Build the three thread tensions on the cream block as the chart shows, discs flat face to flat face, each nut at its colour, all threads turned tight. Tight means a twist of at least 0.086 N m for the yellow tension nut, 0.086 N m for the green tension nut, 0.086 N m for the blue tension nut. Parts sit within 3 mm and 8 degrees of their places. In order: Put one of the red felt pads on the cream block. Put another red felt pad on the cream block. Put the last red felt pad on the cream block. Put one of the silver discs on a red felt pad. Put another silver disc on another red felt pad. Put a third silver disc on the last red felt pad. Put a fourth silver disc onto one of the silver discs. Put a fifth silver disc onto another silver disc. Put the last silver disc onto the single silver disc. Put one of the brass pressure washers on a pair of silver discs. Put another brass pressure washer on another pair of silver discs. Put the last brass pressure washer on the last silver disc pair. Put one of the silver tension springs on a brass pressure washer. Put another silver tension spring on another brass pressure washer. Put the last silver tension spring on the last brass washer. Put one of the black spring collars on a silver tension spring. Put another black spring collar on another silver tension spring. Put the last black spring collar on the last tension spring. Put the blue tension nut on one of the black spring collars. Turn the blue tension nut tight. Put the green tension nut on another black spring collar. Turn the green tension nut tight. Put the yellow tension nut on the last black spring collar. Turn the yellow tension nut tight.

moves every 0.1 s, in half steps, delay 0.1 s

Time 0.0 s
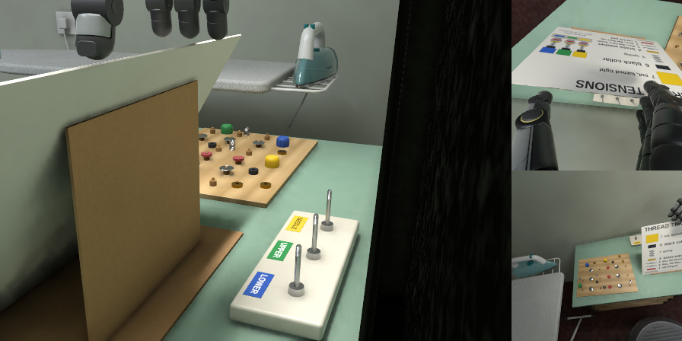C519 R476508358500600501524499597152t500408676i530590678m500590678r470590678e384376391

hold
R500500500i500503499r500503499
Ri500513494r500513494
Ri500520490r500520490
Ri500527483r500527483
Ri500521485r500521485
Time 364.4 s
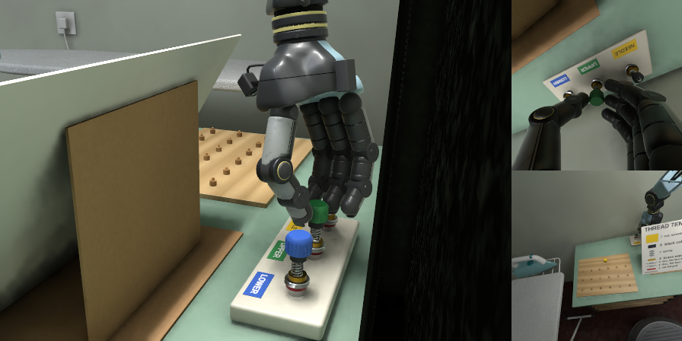C519 R517557378515598485571500571027t500474676i530521677m500524678r470521677e429403398

R498500495502414501500m500501500
R499502497502416501500t500498500i500502500r500502500
R499500497502418501500i500502500r500502500
R499500497503418499500i500502501m500501500r500502501e462542395
R502500496503418499500m500501500
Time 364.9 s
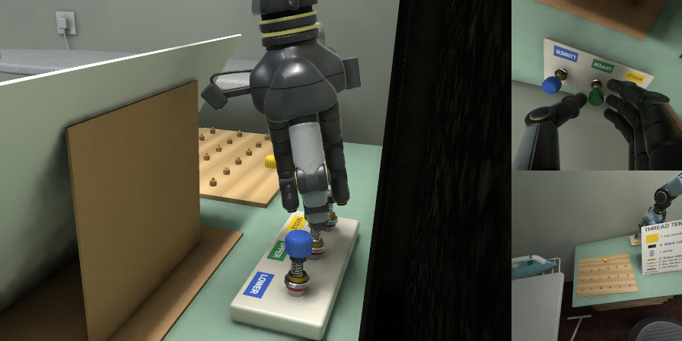C519 R517557378520598499500501600033t500471675i530526677m500527678r470526677e420408374

R502502495502422501500
R501500498502430501500
R500500500503444499500
R498500499501468498500
hold
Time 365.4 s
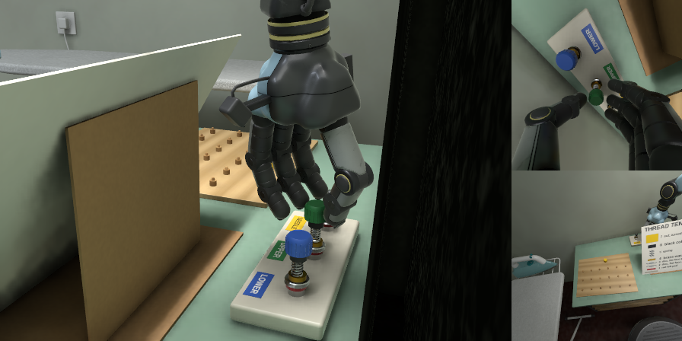C519 R517557378516598513438500578034t500471675i530527678m500528678r470527678e413420354

R501500503
hold
Rt500501500i500497500m500498500r500497500
R502500501500502500500t500504500i500495500m500495500r500495500
R502500501500504500500i500495500r500495500
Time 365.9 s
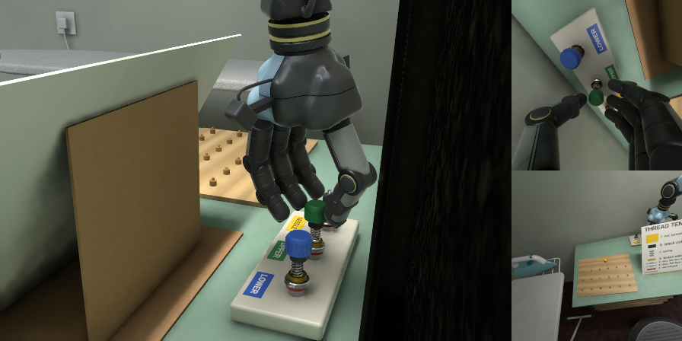C519 R517557378516598514434500576033t500471675i530527678m500527678r470527678e413421352

Rt500504500i500495500m500495500r500495500
R500500500500504500500t500504500i500495500m500495500r500495500
Rt500501501
R500500500500508500500t500501499i500500499m500499499r500500499
R497500501500526500500t500504498i500499499m500498499r500499499
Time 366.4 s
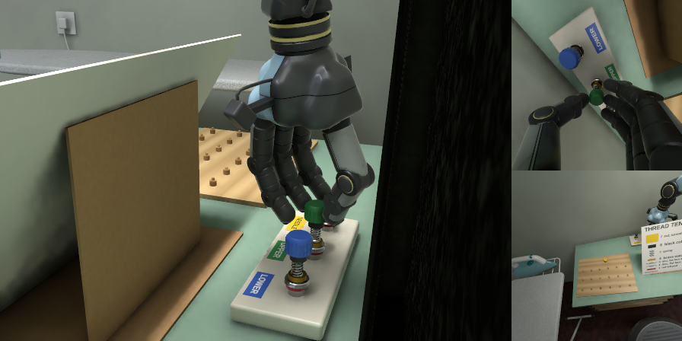C519 R517557378516598513437500577024t500475676i530519678m500522679r470519678e413420353

R497500501500548500500t500505498e510470535
R499500502500566500500t500505499i500498500m500496499r500498500
R498500504500576500500
R500498504500580500500
R500498504499580502500
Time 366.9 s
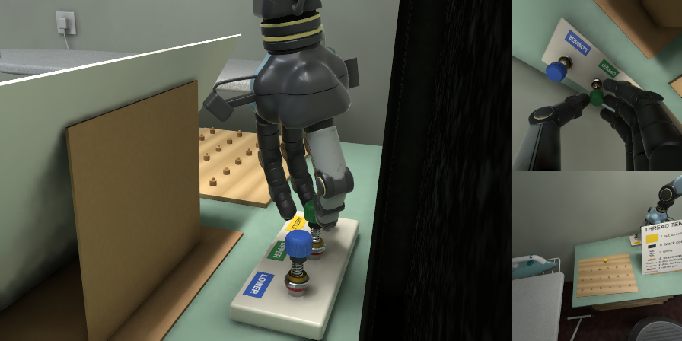C519 R517557378520598505478499598023t500476675i530518677m500522678r470518677e417412365

R499498502497580501500
R500500504497582501500t500505499i500499500m500496499r500499500
R500500504498586499500m500495499
R501500503498588499500
R501498503499584502500
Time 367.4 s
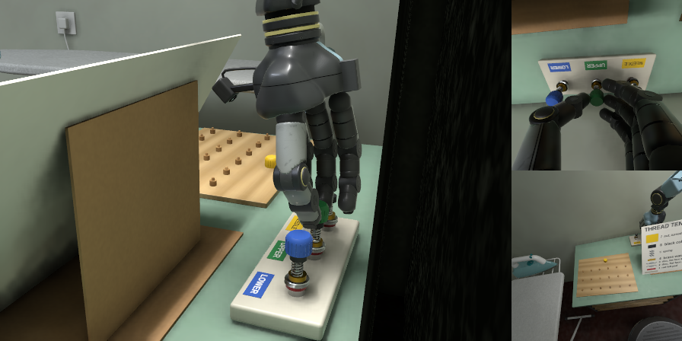C519 R517557378518598490551499586023t500476676i530517677m500522678r470517677e426404389

R503500503499574502500t500505499i500499500m500494499
R502500501497556501500r500499500
R502498501497528501500
Rm500494498
R500500500500500500500t500506498i500499500m500494498
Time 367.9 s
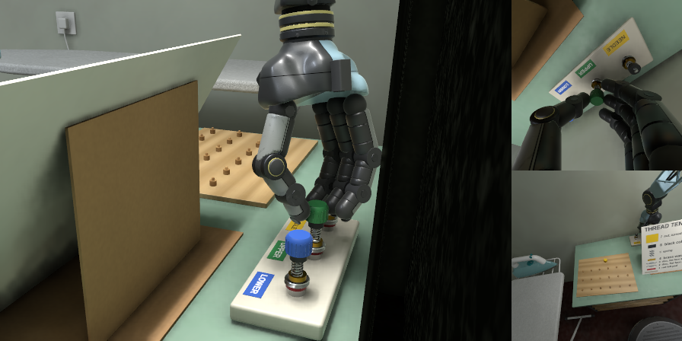C519 R517557378509598482589500545023t500476676i530516677m500522679r470516677e432404404

Rt500504498i500501500m500495498
Rt500503499i500501500m500497499
R500500500500498500500t500501500i500501500m500499500
R499500502500490500500t500499500m500501500r500501500
R499500502500470500500
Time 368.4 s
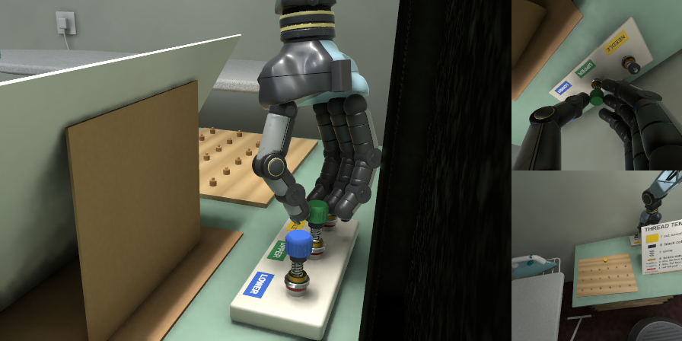C519 R517557378509598482589500545023t500476676i530516677m500522679r470515677e432404404

R498500499500448500500t500499500i500501500m500501500r500502500
R499500497500428500500t500499500i500502500m500502500r500502500
R497500497502418501500t500496500i500505500m500505500r500505500
R497500497502414501500t500493499i500509500r500509500
R499500497503414499500t500495500i500509501r500509501
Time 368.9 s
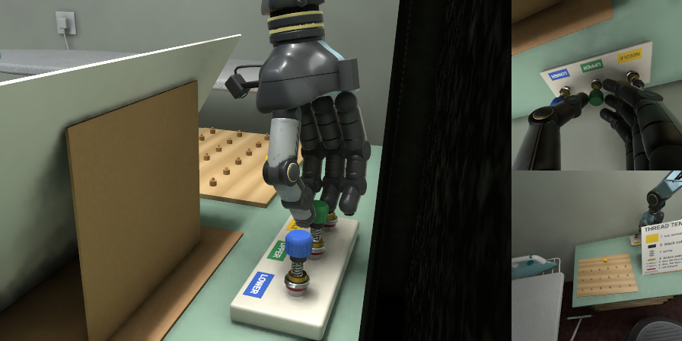C519 R517557378517598488556501583029t500473676i530518677m500525679r470518677e427404392

R499502497503416499500t500499500
R499500497500418500500m500500499
R499500497500418500500i500501500
R501500498503418499500t500501500
R501502494503424499500
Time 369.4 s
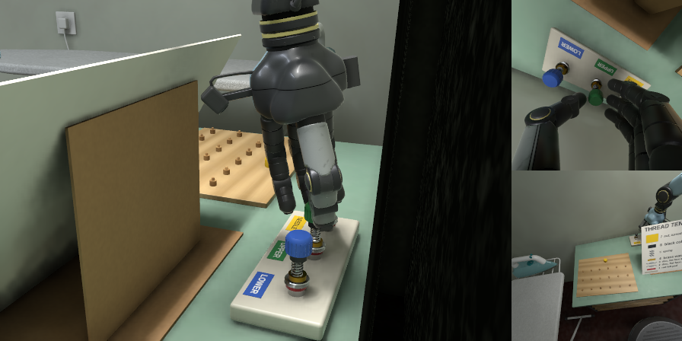C519 R517557379520598503481501598035t500469676i530527678m500528678r470527678e418410368

R502502496502432501500
R502500501502448501500
R500500500502474501500
hold
hold
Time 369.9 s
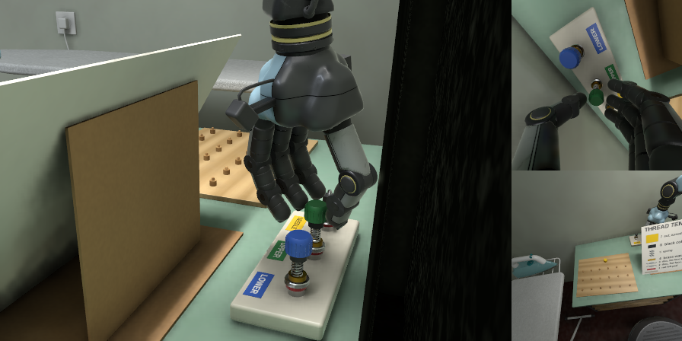C519 R517557378515598513435500576034t500470676i530527678m500528678r470527678e413421352

R499502502500500500500
Rt500504500i500497500m500497500r500496500
R499500502500502500500t500505500i500495500m500496500r500495500
R500498500500504500500t500505500i500495500m500496500r500494500
R500500500500504500500t500505500i500495500m500496500r500494500
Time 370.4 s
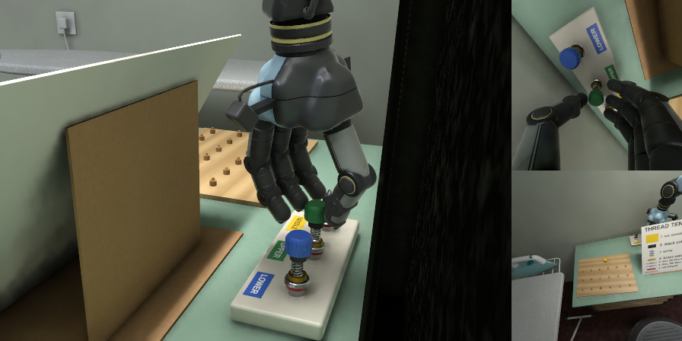C519 R517557378515598514435500576029t500473676i530525678m500525678r470524678e413421352

Rt500500499i500495500m500496500r500496500
R499500502500502500500t500499500m500496500
R499498502500512500500t500503499i500500499m500500499
R500500500500532500500t500507498i500500499m500500499r500498499
R499500502500552500500t500508498i500499499m500499499
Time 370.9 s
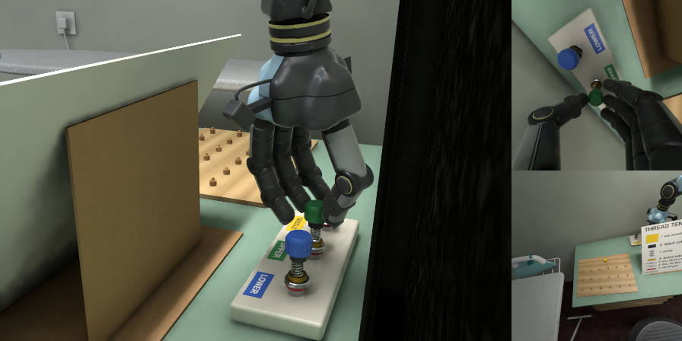C519 R517557378516598513439500579024t500474676i530519678m500522678r470519678e414420353

R498498504500568500500r500498499
R498498504498576499500m500497500
R498498504498580499500
R498498505498582499500
R500498504500582500500
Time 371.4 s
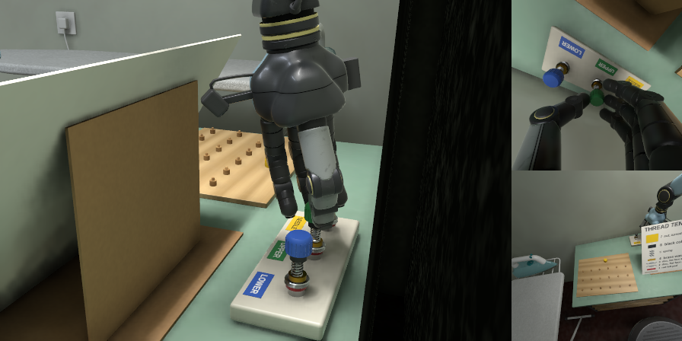C519 R517557378521598502495500600023t500476676i530518677m500523678r470517677e419409371

R500498504500584500500m500497499
R500500504499586502500
R502498505497588501500m500496499
R503498503497582501500
R501498503497572501500
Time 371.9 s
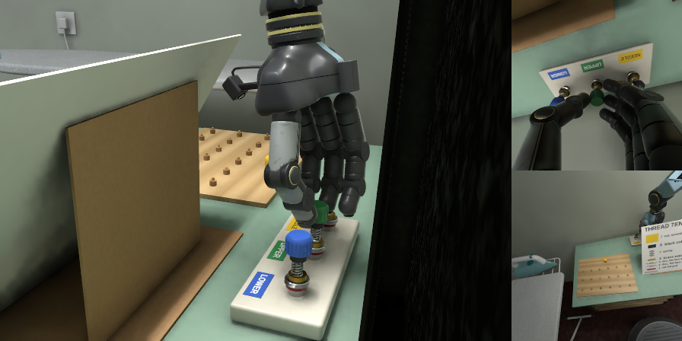C519 R517557378516598487566499575023t500477676i530518677m500523678r470517677e428404395

R501500503497550501500
R501498503500524500500
Rr500499500
hold
hold
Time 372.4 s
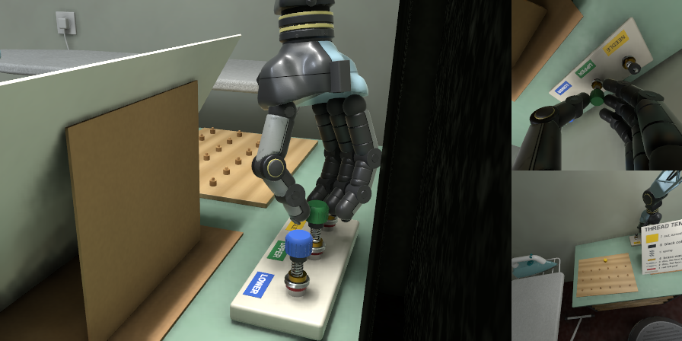C519 R517557378510598482589499545023t500477676i530518677m500523678r470516677e432404405

Rt500503499m500498499
R500500500499494502500t500501500m500501500r500501500
R500500500499476502500t500499500i500501500e492498479
R500500500500456500500m500501500r500502500
R499498497500434500500t500499500i500502500m500501500r500502500
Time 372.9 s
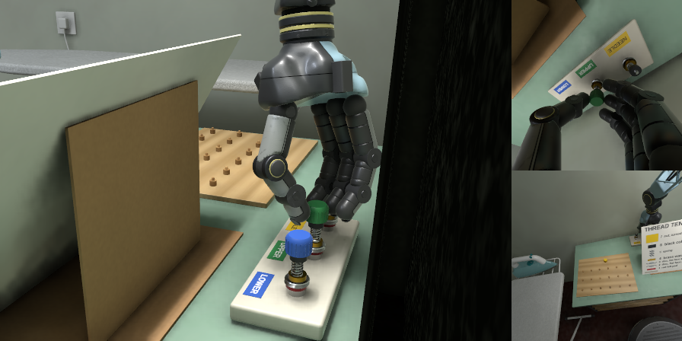C519 R517557378510598482586501552025t500475676i530518677m500524678r470516677e432404403

R499500497500420500500i500502500m500502500r500502500
R496500498500414500500t500495499i500506500m500505500r500506500
R499500497503414499500t500494500i500506501m500504500r500508501
R499500497503416499500t500496500i500506501m500502500r500508501
R500502496502418501500t500499500
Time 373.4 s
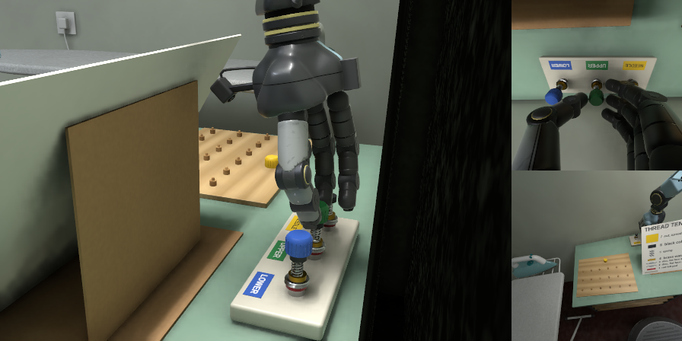C519 R517557379519598493531501595033t500471676i530524677m500528678r470522677e424405384

R499500497502418501500
R501500498503418499500
R500500496503420499500e466558404
R501502498502428501500
R501502498502442501500
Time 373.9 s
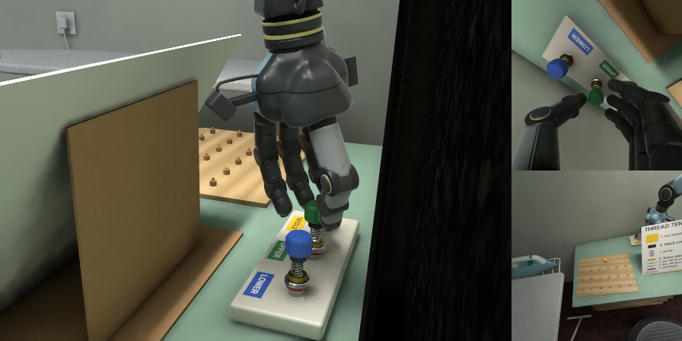C519 R517557378518598508458500591035t500470676i530527678m500528678r470527678e415415360

R500500500502466501500
R501500498501488498500
hold
hold
R498500499500502500500t500502500i500498500m500498500r500498500
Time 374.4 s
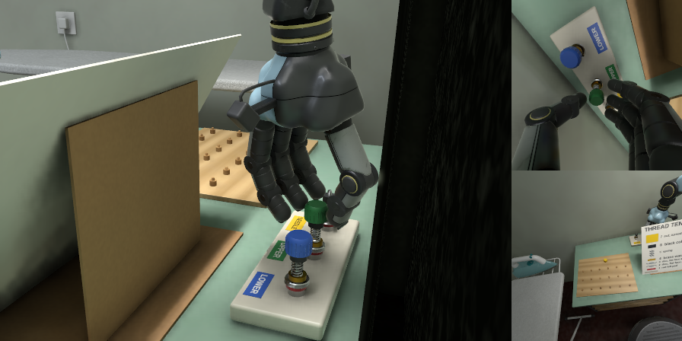C519 R517557378516598514434500575035t500470676i530527678m500528678r470527678e413422352

R498500499500504500500t500505500i500495500m500495500r500495500
R500500500500504500500m500495500r500495500
R500500500500504500500t500505500i500495500m500495500r500495500
Rt500505500i500495500m500495500r500495500
R499498502500506500500t500501500i500501500m500499500r500499500
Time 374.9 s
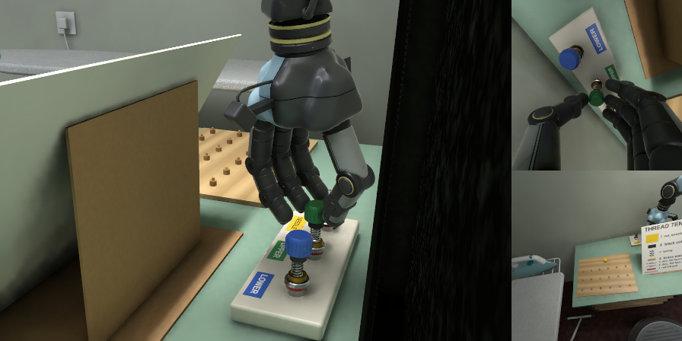C519 R517557378516598513436500577025t500474676i530522678m500523678r470522678e413421352

R499500502500524500500t500503499i500500499m500498499
R499500502500542500500t500505498i500499499m500497498r500499499
R499500502500562500500
R498498504500574500500t500506498i500498500m500496499r500498499
R498498504498580499500
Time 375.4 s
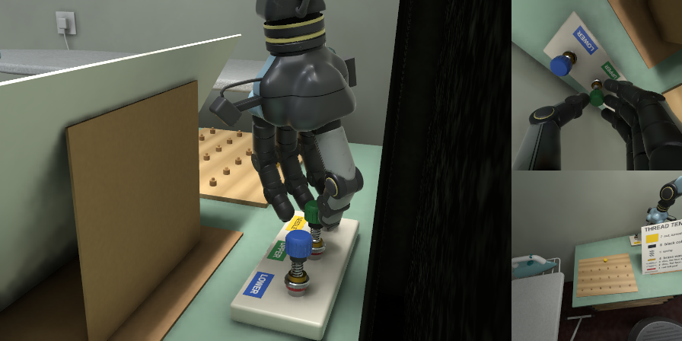C519 R517557378519598509461499592023t500476676i530520677m500522678r470520677e415415359

R498498504497580501500
R501498503499582502500i500499500
R501498503500584500500
R500498504498584499500r500499500
R500498504497586501500m500495499
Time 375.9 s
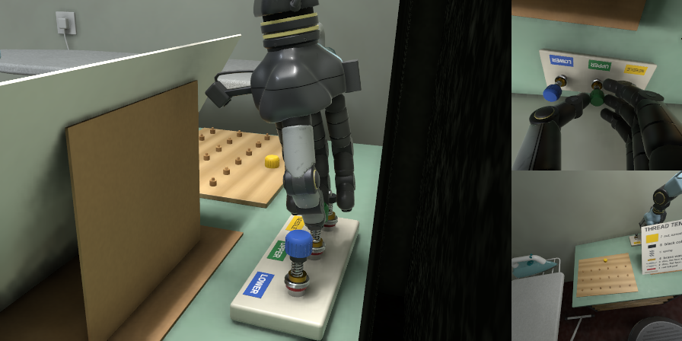C519 R517557378519598494534499594023t500477675i530518677m500523678r470519677e424405383

R503498503497586501500
R501498503497576501500
R502498501498560499500
R502498501500534500500
R502498501499512502500
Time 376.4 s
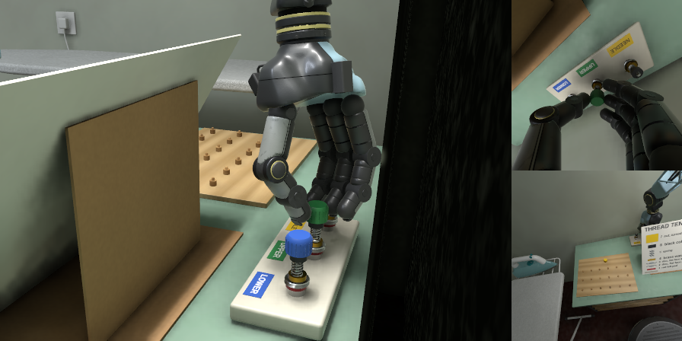C519 R517557378511598482587500550023t500477675i530518677m500523679r470518677e432404403

hold
hold
R500498500500498500500t500504499m500496499
R500500500500494500500t500501500m500499500
R500500500500476500500t500499500m500501500
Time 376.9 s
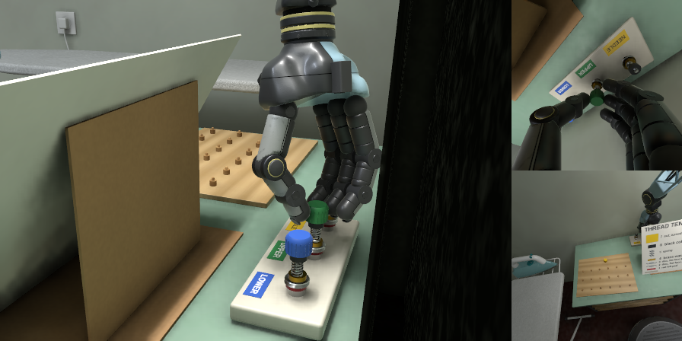C519 R517557378509598482589500545023t500476676i530518677m500523678r470518677e433405405

R500498500500456500500i500501500r500501500
R498500499500434500500t500499500i500502500m500501500r500502500
R496500498500420500500m500502500
R496500498502414501500t500497499i500504500m500504500r500504500
R499500497503414499500t500495499i500507500r500507500e458516393
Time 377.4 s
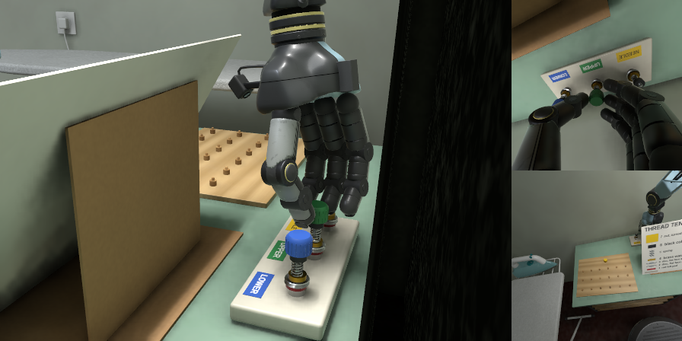C519 R517557378516598487560501580026t500474676i530519677m500524679r470519677e428404394

R500502496503416499500i500506501r500507501
R498500495502416501500t500498501i500505501
R499500497502418501500t500500501
R499500497503418499500
R502502496503420499500r500501500
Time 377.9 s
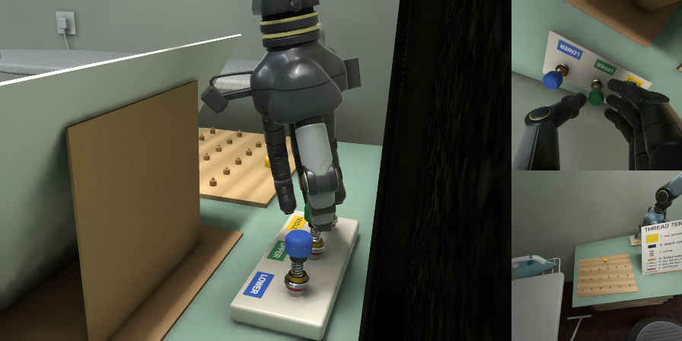C519 R517557378520598502486501599034t500470676i530527678m500527679r470527678e418410369

R502502496502428501500
R501502498502442501500
R500500500500466500500
hold
hold
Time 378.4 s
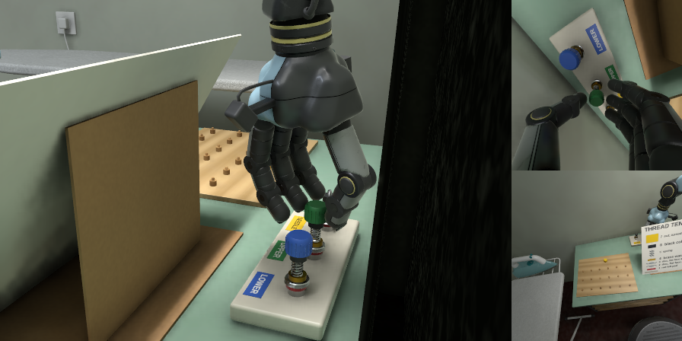C519 R517557378515598513435500576034t500470676i530527678m500527679r470527678e413422352

hold
R497500501502502501500t500503500i500498500m500496499r500498500
R499500502502504501500t500506500i500495500m500494499r500495500
R499500502500504500500i500495500m500494500
R500500500t500506500i500495500m500495500r500495500
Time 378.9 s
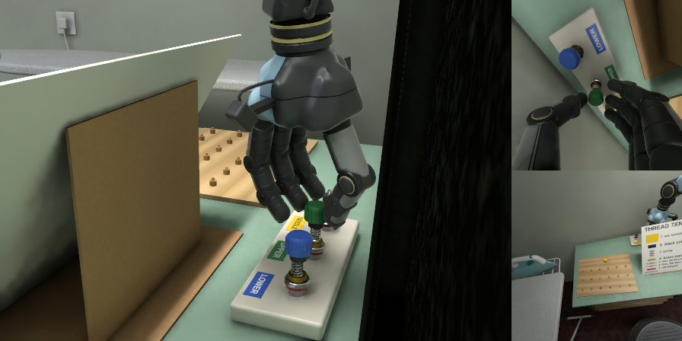C519 R517557378515598514435499576028t500473676i530525678m500524678r470526678e413422352

R499500502500502500500t500501500i500495500m500496500r500495500
R500500500500508500500t500503499i500499500m500499500r500500499
R499500502500524500500t500506498i500500499m500498499r500500499
R499500502500542500500t500508497i500500499m500497498
R499500502500562500500r500499500
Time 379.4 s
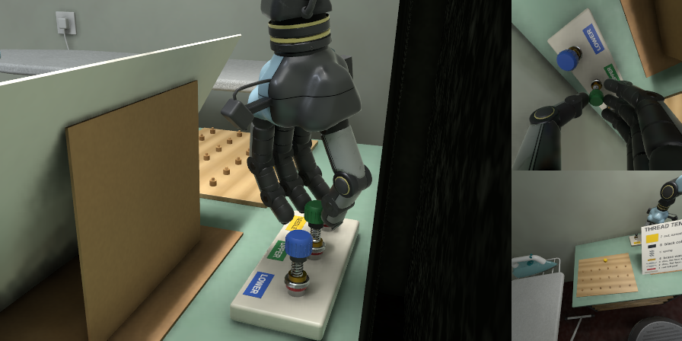C519 R517557378516598512442500582024t500475676i530520678m500522679r470521677e414420354

R498500504498574499500i500499500m500495499
R498498504498580499500
R498498505500582500500i500499500r500499500
R498498504500582500500
R500498504498584499500
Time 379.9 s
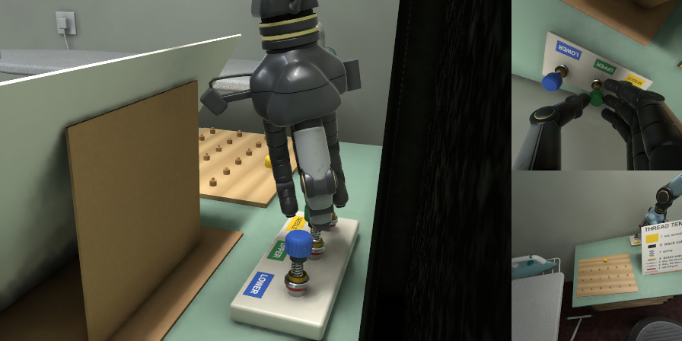C519 R517557378520598500504499600022t500476676i530519677m500522678r470520677e420408373

R500498504497586501500
R500498504497586501500
R503498503498586499500
R503498503498576499500
R503498503499560502500
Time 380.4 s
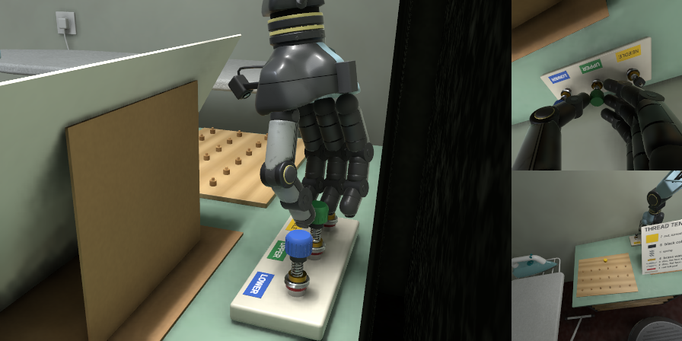C519 R517557378514598486573499569023t500476676i530519677m500522679r470520677e429404397

R502498501499536502500
hold
hold
Rt500505499
R500498500500498500500t500503499m500497499
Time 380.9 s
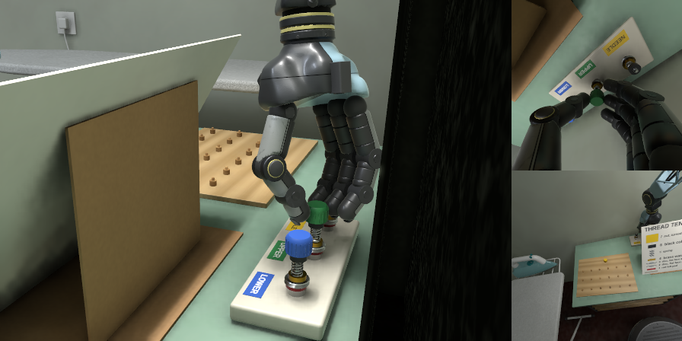C519 R517557378509598482589500545023t500476676i530519677m500522679r470520677e433405404

R500498500500494500500t500500499m500501500
R498500499500476500500t500500499i500501500r500501500
R498500499500456500500t500499500m500501500
R498498499500434500500i500502500m500501500r500502500
R498500499500420500500t500498500i500503500m500502500r500503500
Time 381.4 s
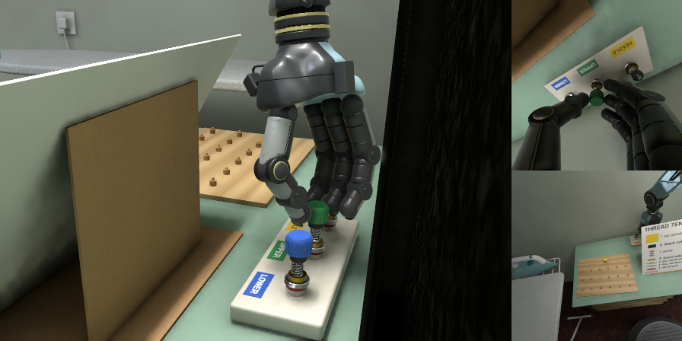C519 R517557378513598484577500564026t500475676i530520677m500524679r470520677e431404401

R498500499500414500500t500495500i500505500m500504500r500505500e461506406
R499500497502414501500m500504500
R498500495502416501500t500497500r500502500
R498500495503416499500t500499500i500502501r500502501
R499500497503418499500i500502501
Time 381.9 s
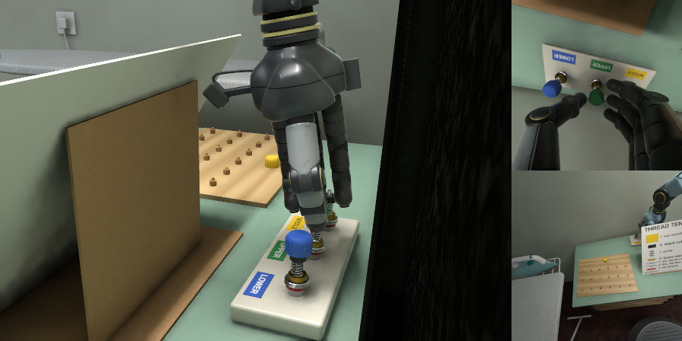C519 R517557378520598497509501600035t500470676i530525677m500528679r470525677e422406378

R500500496502420501500r500502501
R501502498502420501500i500501500m500499499
R501502498502428501500i500501500
R501502498503442499500
R502500501503466499500
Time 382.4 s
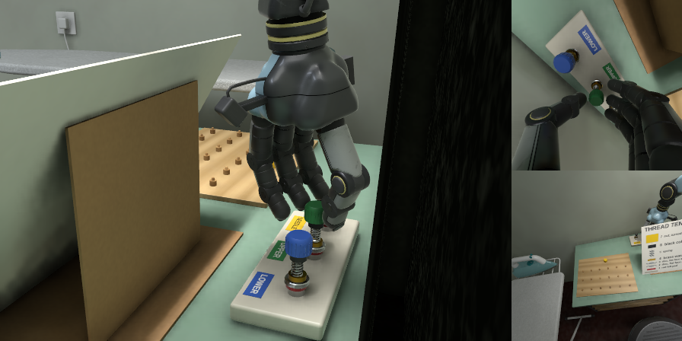C519 R517557378516598512442500582034t500470676i530527678m500527678r470527678e414419355

R500500500
hold
hold
Rt500502500i500498500m500498500r500498500
R498500499500502500500t500505500i500495500m500495500r500495500
R498500499498504499500t500505500i500495500r500495500
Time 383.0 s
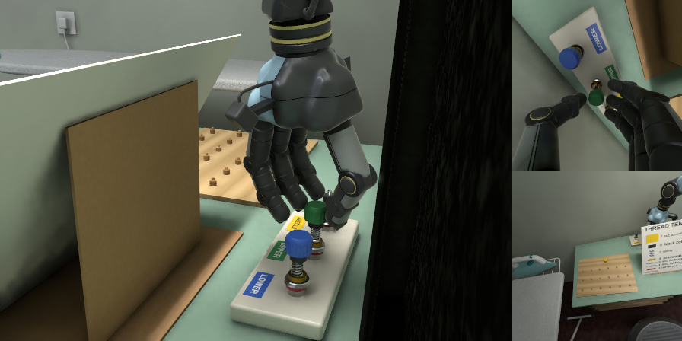C519 R517557378516598514435499576033t500470676i530527678m500527678r470527678e413422351

R500500500498504499500t500505500i500495500m500495500r500495500
R500500500500504500500t500505500i500495500m500495500r500495500
R500500500500506500500t500502500i500499500m500499500r500499500
R500500500500522500500t500504498i500499499m500499499r500499499
R499500502500542500500t500505498m500498499
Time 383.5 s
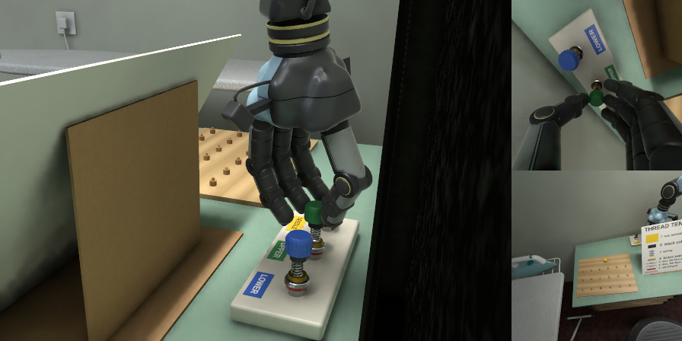C519 R517557378516598513438500578024t500475676i530520678m500522678r470520678e413421352

R498500504500562500500t500506498i500497499m500495499r500497499
R498498504500574500500
R500498504500580500500
R500500504498580499500
R501498503497582501500
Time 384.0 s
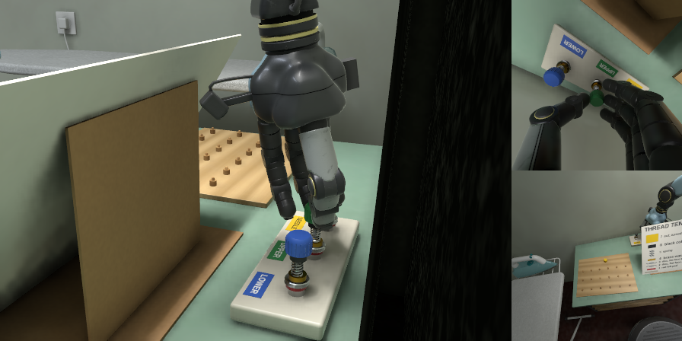C519 R517557378521598503489499599023t500476676i530517677m500522678r470517677e418410368

R501498503499584502500
R503500503500584500500m500495498
R503498503498586499500
R503498503497586501500
R504498502497576501500
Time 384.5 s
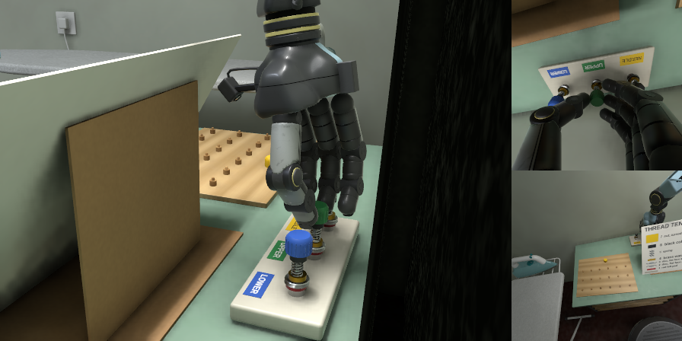C519 R517557378517598488561499579023t500477676i530517677m500523678r470517677e427404392

R504498502497560501500
R502498501497534501500
hold
hold
hold
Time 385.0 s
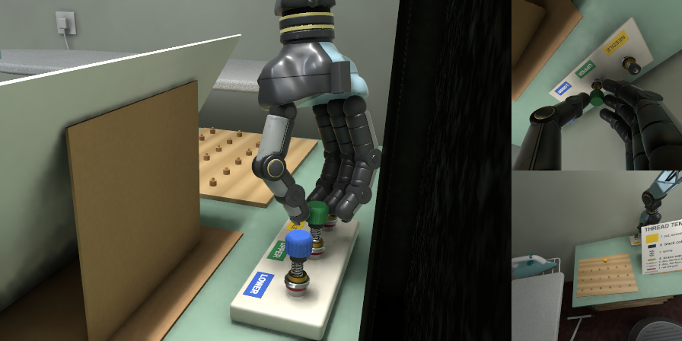C519 R517557378509598481589500545023t500476676i530517677m500522678r470517677e433405405

R500500500500498500500t500502499m500498499
R500500500500494500500t500499500m500501500
R500498500500476500500i500501500r500501500
R498498499500456500500m500501500
R496500498502434501500t500499500i500502500m500501500r500502500
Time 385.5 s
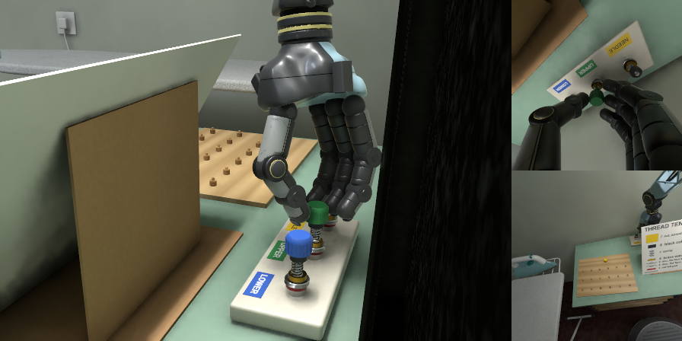C519 R517557378511598482583500555025t500475676i530517677m500523678r470517677e432404403

R497502497502418501500t500499500i500503500m500502500r500503500
R497502497500414500500t500495500i500506500m500505500r500506500
R499500497500414500500i500507501m500504500r500507501
R498500499502416501500t500497500i500506501m500502500r500506501e457526391
R500500496503418499500i500504501r500504501
